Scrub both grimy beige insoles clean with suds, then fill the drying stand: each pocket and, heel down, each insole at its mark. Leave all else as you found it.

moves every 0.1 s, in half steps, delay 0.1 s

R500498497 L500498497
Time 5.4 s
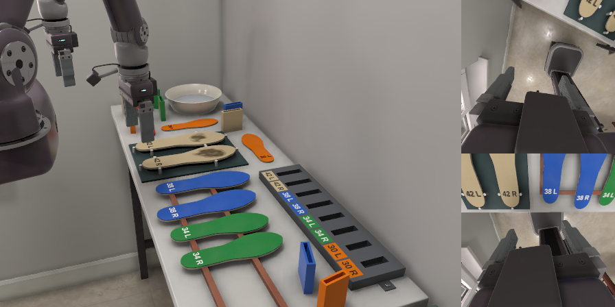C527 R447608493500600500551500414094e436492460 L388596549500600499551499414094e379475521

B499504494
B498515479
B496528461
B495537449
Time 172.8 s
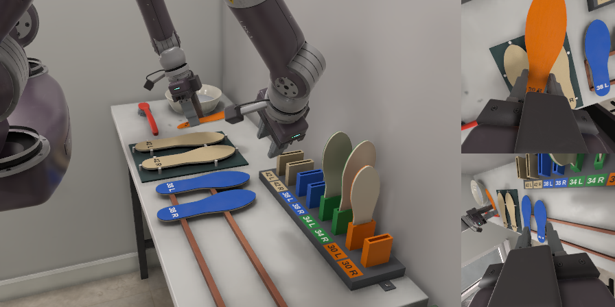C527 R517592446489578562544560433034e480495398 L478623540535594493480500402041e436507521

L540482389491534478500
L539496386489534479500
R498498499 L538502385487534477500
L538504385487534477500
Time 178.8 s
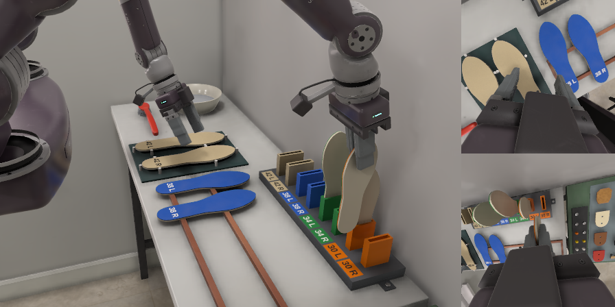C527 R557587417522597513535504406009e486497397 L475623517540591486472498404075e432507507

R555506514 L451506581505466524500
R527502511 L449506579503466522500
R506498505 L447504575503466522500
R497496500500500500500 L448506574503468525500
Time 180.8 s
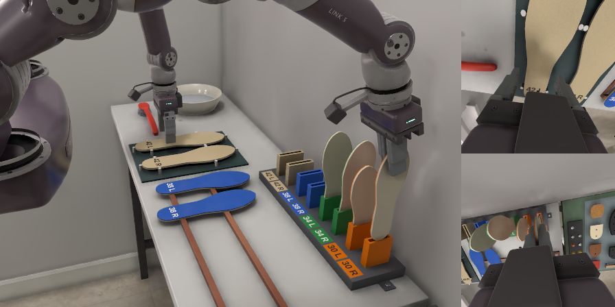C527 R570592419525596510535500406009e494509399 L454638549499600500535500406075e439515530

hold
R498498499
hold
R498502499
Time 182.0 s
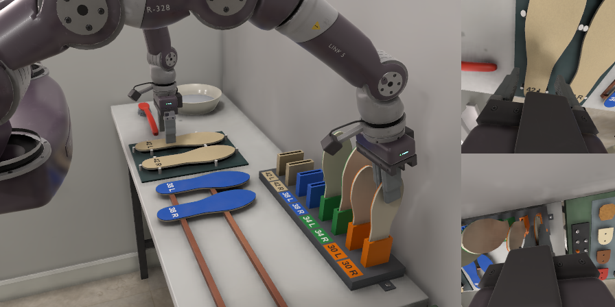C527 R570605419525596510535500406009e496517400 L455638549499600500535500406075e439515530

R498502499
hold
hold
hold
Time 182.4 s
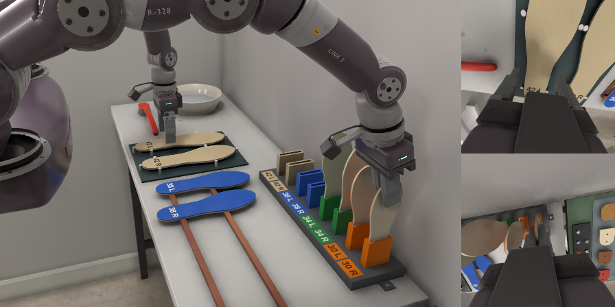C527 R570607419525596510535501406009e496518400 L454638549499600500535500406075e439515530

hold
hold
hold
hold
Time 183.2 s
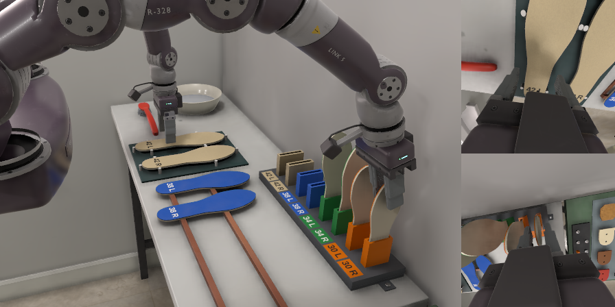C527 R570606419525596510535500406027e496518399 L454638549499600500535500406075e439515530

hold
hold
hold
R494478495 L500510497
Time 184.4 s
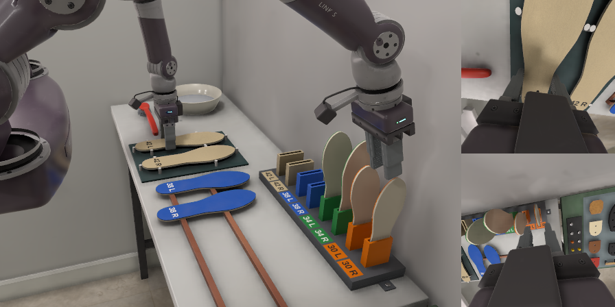C527 R565590417525596510535500406028e491504398 L455644548500600500534500406056e440520531

hold
hold
hold
R476496522506498505506 L502476497501502498500
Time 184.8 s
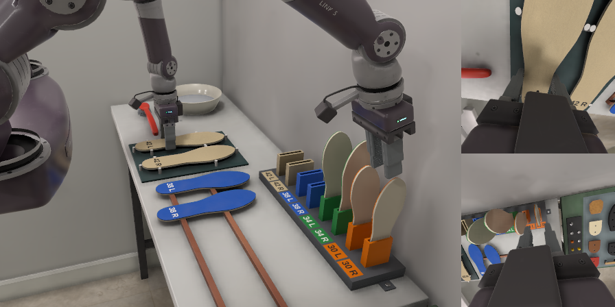C527 R566590417525596510535500406028e491504398 L455644548500600500534500406056e440520531

R452494546514496508500 L506456492501506496500
R432490566521494511500 L515456484500518490500
R418488578527492513500 L521468476501528486500
R413486584531490516500 L526474472501532483500
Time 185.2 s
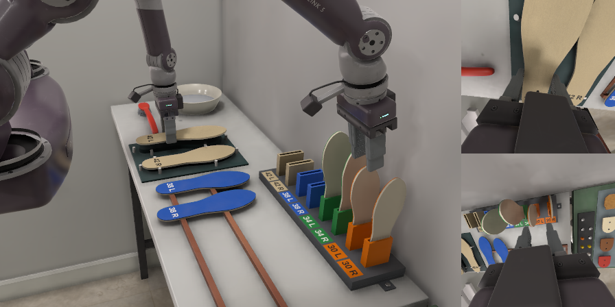C527 R557589426519596519537510408034e488500399 L457638547504600500528499404056e440514529

R411486586531490516500 L526476472501532483500
R410486587531490516500 L528478473503534482500e492486481
R410486587532490517500 L526478472502534481500
R411484586532490517500 L526476469500534480500
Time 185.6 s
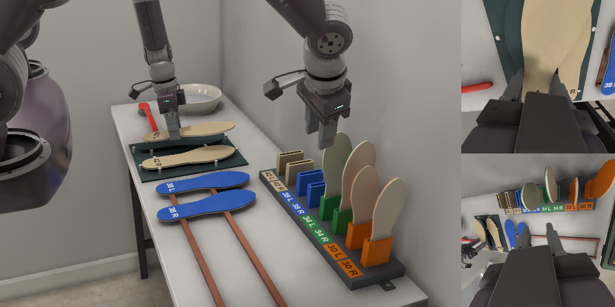C527 R539587444507592539541533415034e481495402 L462633542516599500505499400056e438510525

R411482586532490517500 L528474471499534482500
R410484585531490516500 L526476469496532482500
R410484585531490516500 L524476468495532484500
R411484586531490516500e487504527 L526476469493532482500
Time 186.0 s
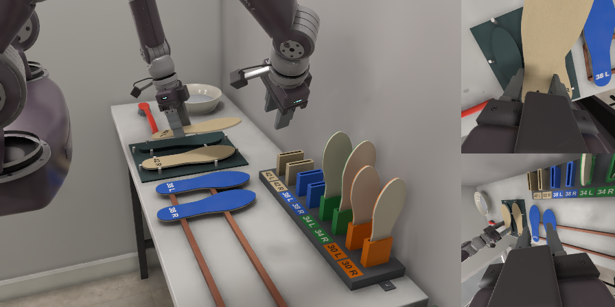C527 R520584462494581558541555428034e476493406 L468629536528596493480499402056e435508521

R414484583531490516500e491506528 L524476468493534482500
R429486566526492515500 L524476468493534482500
R445488549520494510500 L524476468493532482500
R469492524511496506500 L524476465491532486500
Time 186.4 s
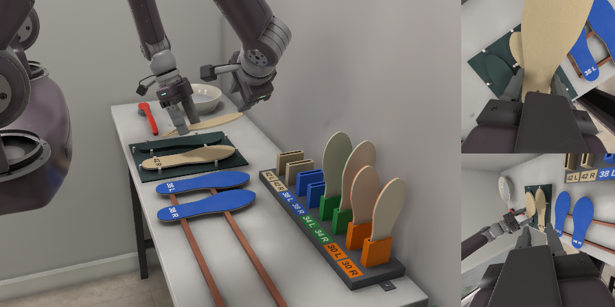C527 R505581478483568571539571441034e473494412 L473625530536592483460499408056e434507520

R488496506 L524474465488534486500
L522474464488534486500
L523474467488532486500
L521476466487532487500
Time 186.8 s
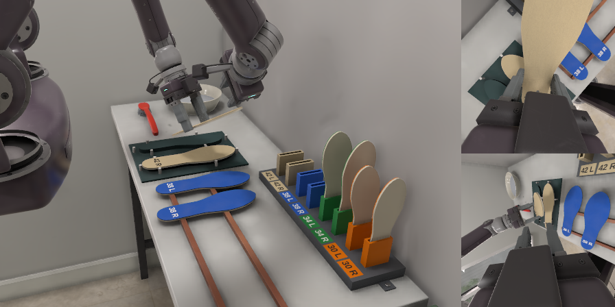C527 R500580483479563575537576447034e472495413 L479619523540585466436499423056e435507520

L518476466487530487500
L516480472490526490500
L510484480493518492500
L504490488496510495500
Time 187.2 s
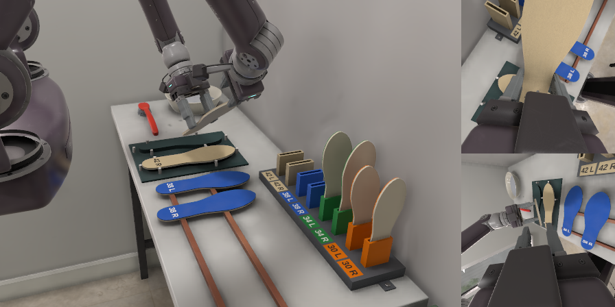C527 R500580483479563575537576447034e472495413 L484615517538578450421499439056e438509520

hold
hold
hold
B501503500
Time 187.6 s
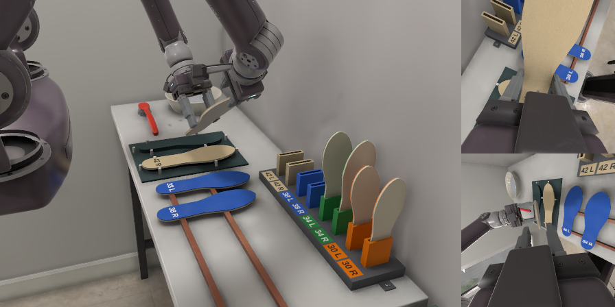C527 R500580483479563575537576447034e472495413 L485614515537577447418500442056e438509520

B505514500
B509529500
R498500509500500500500 B514542500
B517551500
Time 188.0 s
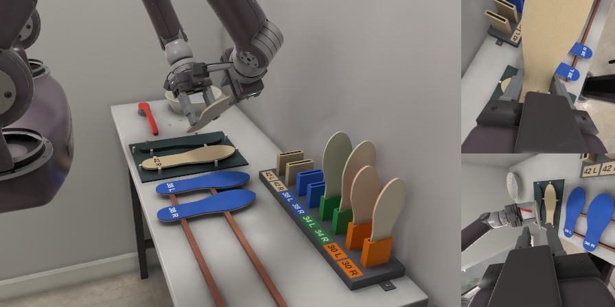C527 R500580487478562575537577447034e472495419 L485613519537577448419500442056e438509526

B518555500
B518554500
B516548500
B513538500
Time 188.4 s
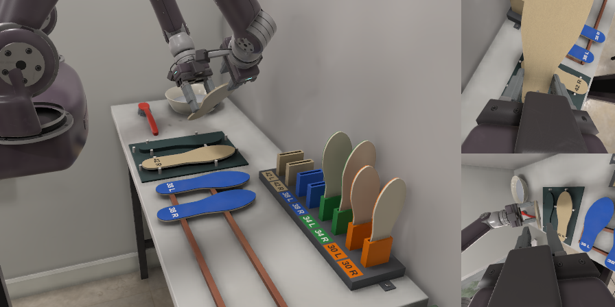C527 R499580513478563575537576447034e471495443 L484614545537576447418499442056e437510550

B508524500
B503510500
hold
hold
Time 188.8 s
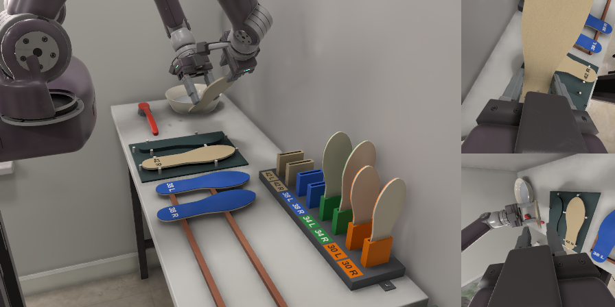C527 R499580525478563575537576447034e471495454 L483614558537576447419499442056e437509561

hold
hold
hold
hold
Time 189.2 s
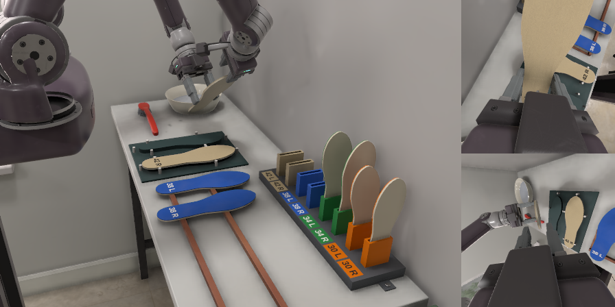C527 R498580523478562575537577447034e471495454 L483613556537577448418500442056e437509561

hold
hold
hold
R499502502
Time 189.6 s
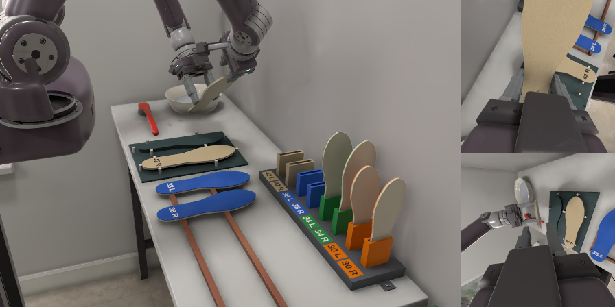C527 R498580524478562575537576447034e471495454 L483614557537577447419500442056e437509561

R494516518503498500500
R487530533
R485536539503500500500
R487534540
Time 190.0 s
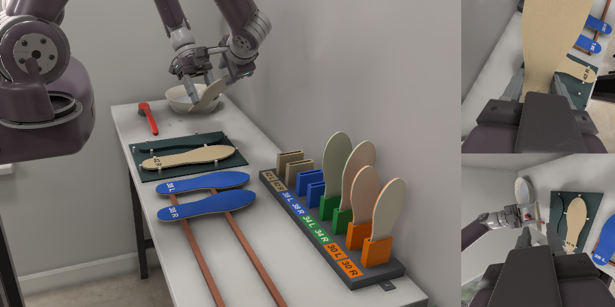C527 R497583528478562576537577448034e472498457 L483614556537577448419500442056e437509561

R486530537501500498500
R487526533
R492516517
R496504505
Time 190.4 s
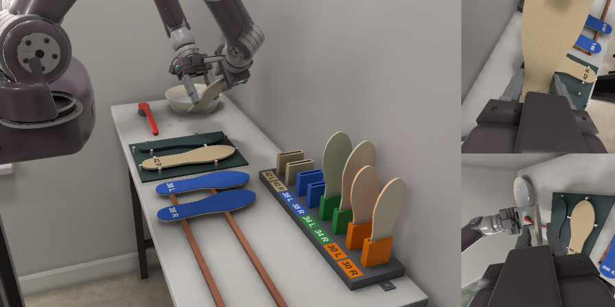C527 R495590536478561576538577449034e472504463 L483614557537577447419500442056e437509561

hold
R500496497500500500466
hold
hold
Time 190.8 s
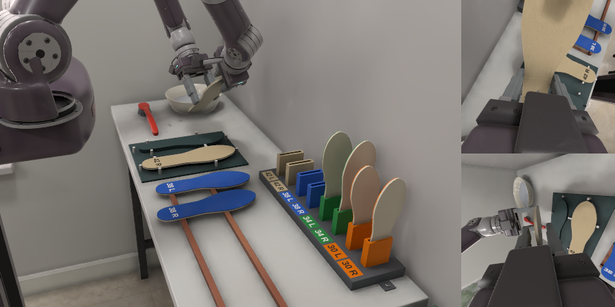C527 R495591537478561576538577449025e472505464 L483614556537577447418500442056e437509561

hold
hold
R498498496
hold
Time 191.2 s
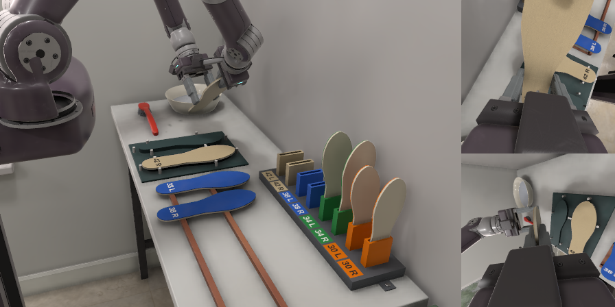C527 R495591537478561576538577449009e472505464 L483614556537577447418500442056e437509561

hold
hold
L498498499500500500515
hold
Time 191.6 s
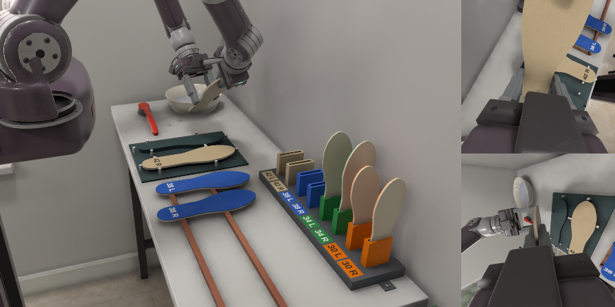C527 R495591537478561576538577449009e472505464 L483614556537577447418500442056e437509561

hold
hold
hold
hold
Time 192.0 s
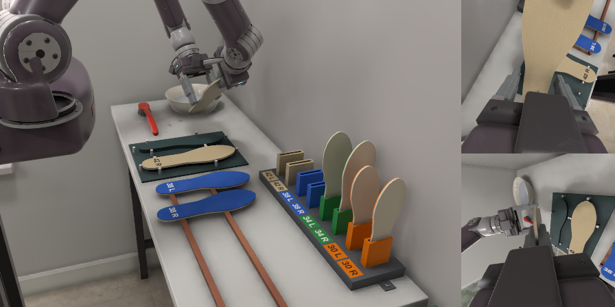C527 R495591537478561576538577449009e472505464 L483614557537577447418500442071e437510562

hold
hold
L498498496
hold
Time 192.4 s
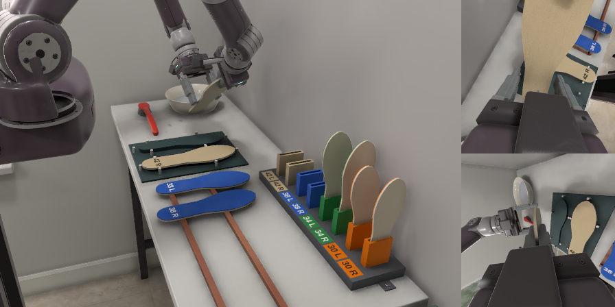C527 R495591537478561576538577449009e472505464 L483614557537577447418500442071e437510562

hold
hold
R512498484495502496500 L491482508503500502500
R526496472489504494500 L483468519511500506500
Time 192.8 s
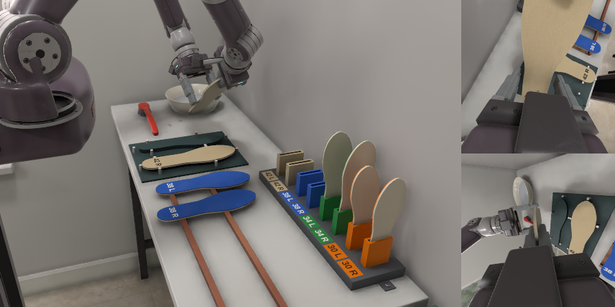C527 R495591537478561576538577449009e472505464 L483614556537577447418500442071e437509561

R542482462480508490500 L484476518520500513500
R551470456474510485500 L490494507528500519500
R557462453469510484500 L495502504531500522500
R559460452469510484500 L496502505533500523500
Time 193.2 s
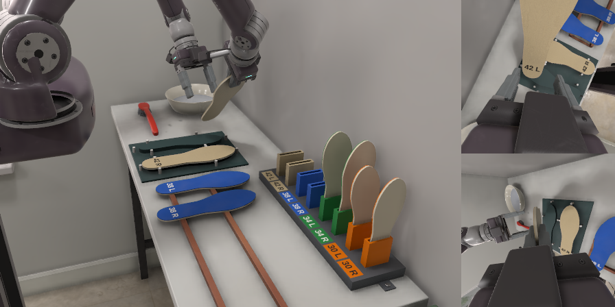C527 R503588530486572568540567438009e472499461 L480610560530586458419500442071e436502558

R558460454468510483500 L494502505533500523500
R558460454468510483500 L494502505533500523500
R557460453468510483500 L492500507533500523500
R557458453469510484500 L494498505533500523500
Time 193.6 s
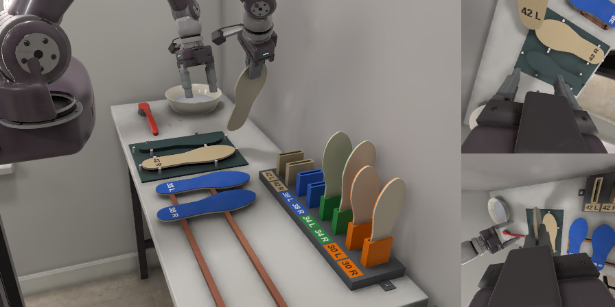C527 R515580521499586551542546422009e470491458 L479611561515597479418500442071e439497550

R555458451469512484500 L495498504528500519500
R556458450468512483500 L498498503520498513500
R556458450468510483500 L496498502511498509500
R552462455469510484500 L497498500505500504500
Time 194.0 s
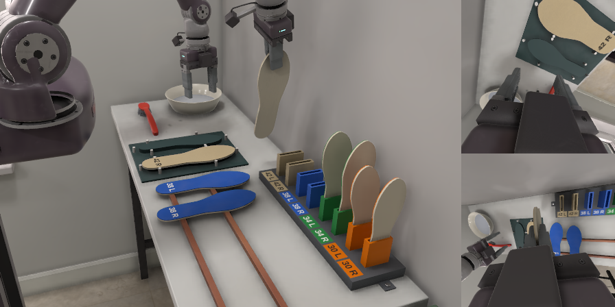C527 R527572511513595530539523411009e469488457 L479611563502600499419501442071e443496544

R536484467475510486500
R516506482480506490500
R505510494
R500502497497502498500
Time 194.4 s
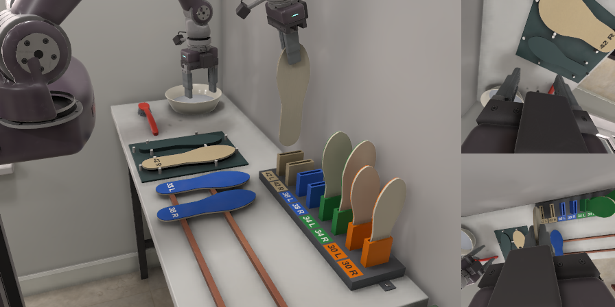C527 R535569504523597511535502406009e470489459 L479611563500600501419500442071e444496543

hold
R497498498500500500500
R498498499
hold
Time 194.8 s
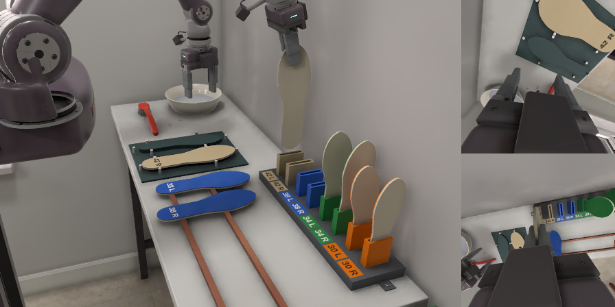C527 R536569504524597509534501406009e470489460 L479611563500600501419500442071e444496543

hold
hold
R498506496
R498514496
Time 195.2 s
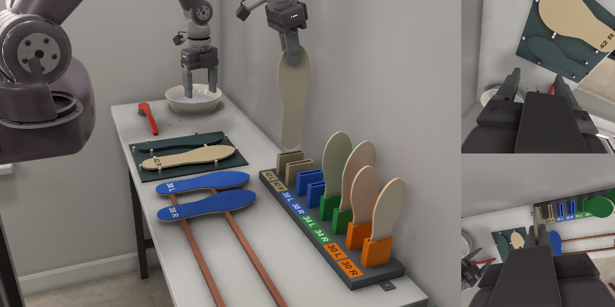C527 R536569504524597509534501406009e470490460 L479611563500600500419500442071e444496543

R497518498
R497516498
R498516499
R498514499
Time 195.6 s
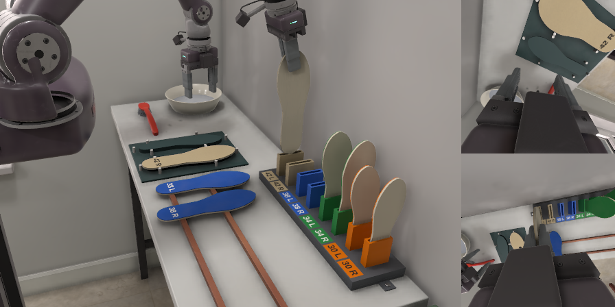C527 R536573504524597509534501406009e471491460 L479611563500600500419500442071e444496543

R497508498
hold
hold
hold
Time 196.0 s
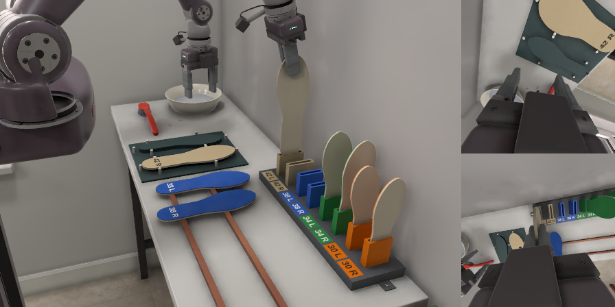C527 R536575504524597509534501406009e471491461 L479611563500600500419500442071e444496543

R500516497
R500536497
R500546497
R497546498 L498498499
